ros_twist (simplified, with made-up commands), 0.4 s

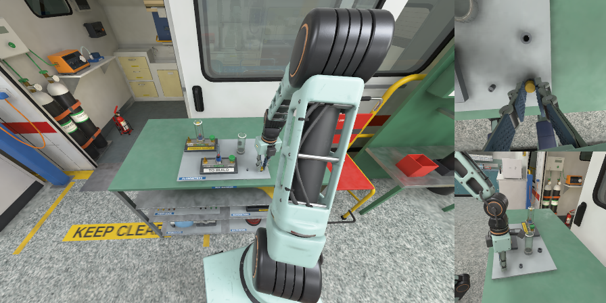R 427 -156 40, 0 0 -100, 0 -100 0, 18. Camera -1 117 630, 69 -16 -71, -22 -98 0

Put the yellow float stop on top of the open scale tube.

twist: {linear: {x: 0.006, y: 0.016, z: 0.069}, angular: {x: 0.00, y: 0.00, z: 0.00}}
gripper: {position: 0.013}
